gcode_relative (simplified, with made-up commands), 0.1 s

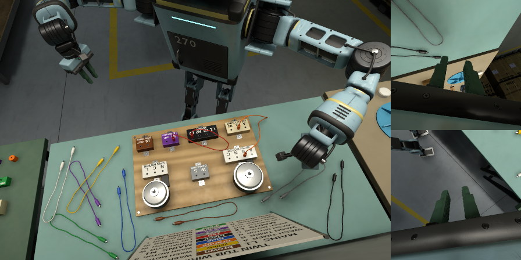R 379 -339 237, 0 15 -99, 100 1 0, 23. L 325 534 167, -51 26 -82, -84 -34 42, 29. Base. Camera 763 323 916, -42 -23 -88, -41 91 -5

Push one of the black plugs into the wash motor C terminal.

T2 G91 G1 X2.9 Y22.2 Z-2.1 A3.0 B-2.1 C6.6 S28.7
